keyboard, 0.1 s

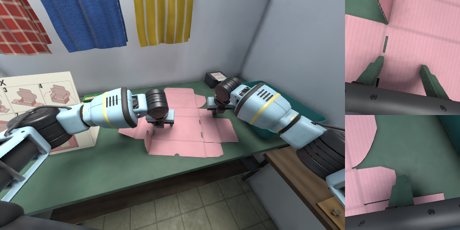R 229 426 464, 9 92 37, 100 -8 -5, 0. L -46 423 377, 2 92 39, 100 0 -6, 70. Base. Head 7 44. Camera 1221, 0 69 72, 100 0 0

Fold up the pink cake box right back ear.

R> a1
